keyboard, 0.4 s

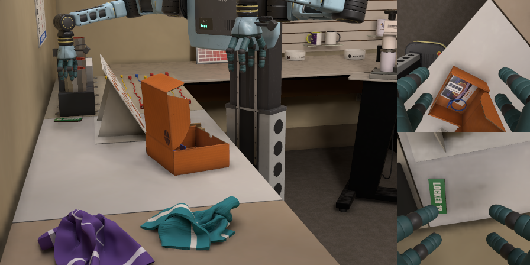R -515 390 2280, 1 100 -1, 2 -1 -100, 52, tips 19 -34 117, 19 34 117, -19 34 117, -19 -34 117. L 129 246 1624, 0 100 0, -60 0 -80, 81, tips 19 49 131, 19 -48 131, -19 -48 131, -19 48 131. Base. Camera 575, 0 26 97, 100 2 0

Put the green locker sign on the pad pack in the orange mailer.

R> a14 f76 w48 e1 x1 L> x1
